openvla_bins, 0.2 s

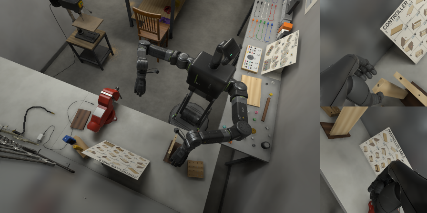R -134 -95 1191, -17 40 90, 0 91 -41, 0, tips 21 44 80, 18 47 124, 6 44 74, -10 40 66, -23 39 60. L 99 313 1015, 0 41 91, 66 -69 30, 41, tips 15 -19 124, 21 -76 125, 4 -74 125, -13 -74 121, -28 -76 109. Base. Camera 1380, -1 -41 -91

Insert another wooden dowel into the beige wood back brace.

128 128 128 128 128 128 0 128 128 128 128 128 128 128 128 128 128 128 128 128 128 128 128 128 128 128 128 128 155 128 143 128 125 112 127 129 145 105 129 148 110 132 146 120 128 128 128
